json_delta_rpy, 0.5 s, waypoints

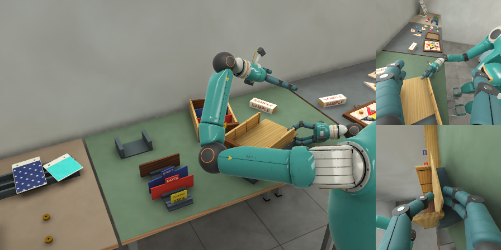R 500 -37 56, 60 79 -17, -10 -13 -99, 16, tips 0 -17 146, 12 16 146, -12 16 146. L 450 100 361, -7 -89 -45, -99 2 13, 126, tips 0 75 145, 12 -74 147, -12 -74 147. Base. Camera -450 825 970, 75 -32 -57, -41 -91 -3

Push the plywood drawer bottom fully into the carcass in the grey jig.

{"right": {"position": {"x": -27.9, "y": -43.8, "z": 6.8}, "rotation": {"roll": -3.1, "pitch": -4.0, "yaw": 3.7}, "thumb": {"thumb_x": 0.0, "thumb_y": 0.6, "thumb_z": -0.6}, "index": {"index_x": 0.0, "index_y": 0.9, "index_z": 0.0}, "middle": {"middle_x": 0.0, "middle_y": 0.8, "middle_z": 0.0}}, "left": {"position": {"x": -0.1, "y": -0.1, "z": 0.1}}, "base": {"forward": 0.0, "left": 0.2, "turn_left": 0.0}}
